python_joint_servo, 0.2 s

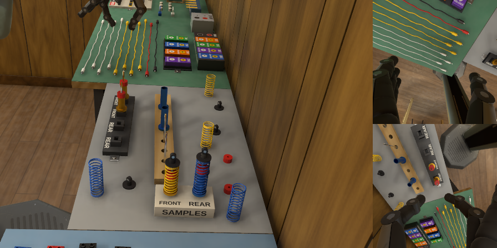R joints 132 28 -108 127 -68 32 44, 387 -85 1102, -2 2 -100, -83 56 3, 35, tips 0 -27 145, 23 103 129, 0 26 146, -23 103 129. L joints 140 49 -130 122 -74 26 -114, 445 276 1079, 0 0 -100, 0 -100 0, 126, tips 0 76 145, 23 -74 147, 0 -74 147, -23 -74 147. Torso joints 749. Base. Camera 153 -1054 1451, 35 76 -55, 93 -37 8
right.servo_j([2.307, 0.482, -1.886, 2.221, -1.179, 0.555, 0.768])
right.gripper.move(0.035)
right.move_thumb(0.000, -0.027, 0.145)
right.move_index(0.023, 0.103, 0.129)
right.move_middle(0.000, 0.026, 0.146)
right.move_ring(-0.023, 0.103, 0.129)
left.servo_j([2.442, 0.855, -2.272, 2.136, -1.291, 0.454, -1.991])
left.gripper.move(0.126)
left.move_thumb(0.000, 0.076, 0.145)
left.move_index(0.023, -0.074, 0.147)
left.move_middle(0.000, -0.074, 0.147)
left.move_ring(-0.023, -0.074, 0.147)
torso.move(0.749)
base.move(0.000, 0.000, 0.000)

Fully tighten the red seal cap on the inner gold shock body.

right.servo_j([2.263, 0.497, -1.952, 2.271, -1.146, 0.467, 0.333])
right.move_index(0.023, 0.102, 0.130)
left.servo_j([2.440, 0.854, -2.273, 2.134, -1.290, 0.453, -1.993])
